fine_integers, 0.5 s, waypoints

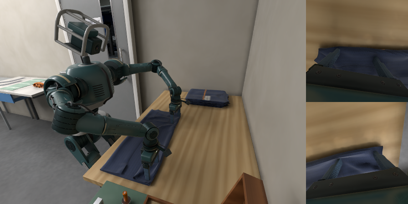R 488 -206 822, -1 0 -100, 0 -100 0, 95. L 471 271 823, -1 0 -100, -16 -99 0, 100. Base. Camera 731 -698 1402, -37 84 -40, 92 38 -6
48789,-20578,82205,31404,23,-103,9531,47097,27139,82281,31313,-2500,-217,9999,0,0,0

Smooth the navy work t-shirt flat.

49243,-20523,82211,31409,20,-105,9532,48117,27247,82300,31298,-2459,-142,9998,20,-7,1
